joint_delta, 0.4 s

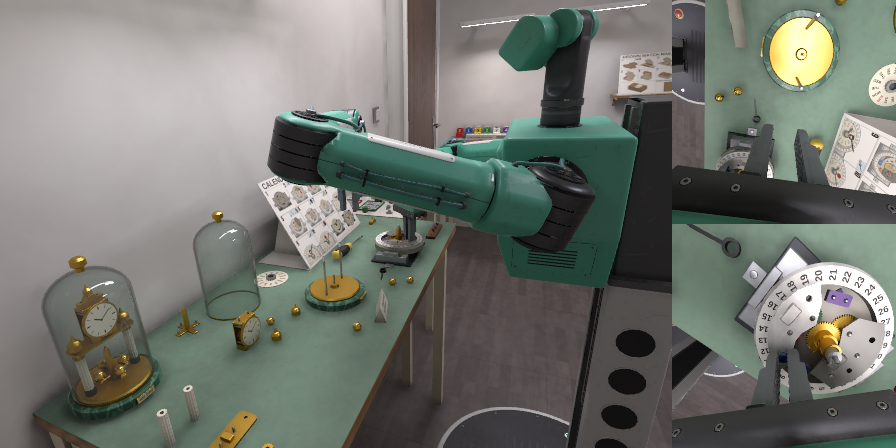R joints 75 47 -80 132 -98 96 -147, 412 -166 921, -1 0 -100, 77 -64 -1, 9. L joints 110 25 -96 105 -72 88 -11, 516 40 1075, -1 0 -100, 100 1 -1, 24. Torso joints 607. Base. Camera 108 936 1383, 42 -84 -34, -90 -43 -7

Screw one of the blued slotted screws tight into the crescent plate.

R498500499501497500500491 B500500500
